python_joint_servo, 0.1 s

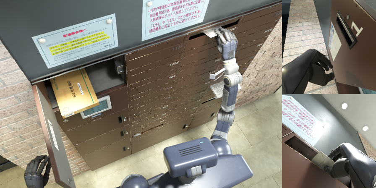R joints 50 74 -14 94 50 -26 -5, 532 -400 1481, 99 -2 14, -14 5 99, 3, tips 15 37 124, 21 57 126, 3 55 124, -13 51 122, -28 52 109. L joints 82 64 5 81 117 -86 -18, 311 499 1321, 79 -57 -24, -31 -4 -95, 11, tips 15 -34 124, 21 -60 125, 4 -60 125, -12 -61 122, -28 -63 109. Torso joints 535. Camera -76 269 2338, 45 -21 -87, -40 -92 2
right.servo_j([0.879, 1.288, -0.250, 1.633, 0.878, -0.452, -0.092])
right.gripper.move(0.003)
right.move_thumb(0.015, 0.037, 0.124)
right.move_index(0.021, 0.057, 0.126)
right.move_middle(0.003, 0.055, 0.124)
right.move_ring(-0.013, 0.051, 0.122)
right.move_little(-0.028, 0.052, 0.109)
left.servo_j([1.423, 1.110, 0.084, 1.422, 2.047, -1.506, -0.315])
left.gripper.move(0.011)
left.move_thumb(0.015, -0.034, 0.124)
left.move_index(0.021, -0.060, 0.125)
left.move_middle(0.004, -0.060, 0.125)
left.move_ring(-0.012, -0.061, 0.122)
left.move_little(-0.028, -0.063, 0.109)
torso.move(0.535)

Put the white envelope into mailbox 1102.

right.servo_j([0.878, 1.287, -0.250, 1.634, 0.878, -0.451, -0.092])
right.gripper.move(0.026)
right.move_thumb(0.015, 0.025, 0.124)
right.move_index(0.021, 0.068, 0.126)
right.move_middle(0.003, 0.065, 0.125)
right.move_ring(-0.012, 0.062, 0.121)
right.move_little(-0.028, 0.067, 0.109)
left.gripper.move(0.012)
left.move_ring(-0.013, -0.061, 0.122)
